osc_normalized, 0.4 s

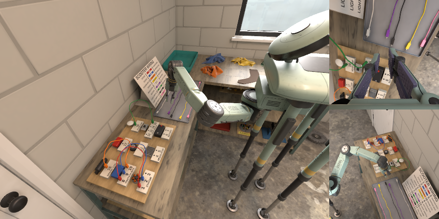R 723 -5 177, 18 2 -98, -96 -24 -18, 20. Base. Camera 439 808 812, 28 -71 -64, -94 -33 -5

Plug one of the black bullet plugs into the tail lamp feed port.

[-0.020, -0.083, -0.288, 0.329, 0.203, -0.215, 0.66, 0.000, 0.000, 0.000]
